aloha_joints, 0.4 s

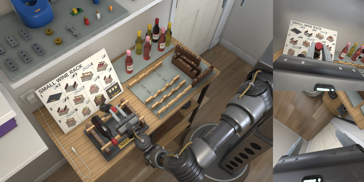R joints 141 54 -142 119 -71 21 -172, 431 -419 291, 0 0 -100, 68 74 0, 110. L joints 53 81 -109 95 59 1 -99, 545 555 225, 98 -18 6, -19 -98 0, 23. Torso joints 876. Base. Camera 135 903 1216, 34 -42 -84, -78 -62 0
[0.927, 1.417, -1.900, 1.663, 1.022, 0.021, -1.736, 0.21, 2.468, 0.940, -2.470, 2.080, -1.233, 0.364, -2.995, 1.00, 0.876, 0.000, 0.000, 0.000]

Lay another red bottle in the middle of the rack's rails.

[0.888, 1.386, -1.905, 1.601, 1.074, 0.031, -1.709, 0.00, 2.469, 0.941, -2.470, 2.081, -1.234, 0.364, -2.995, 1.00, 0.876, 0.000, 0.000, 0.000]
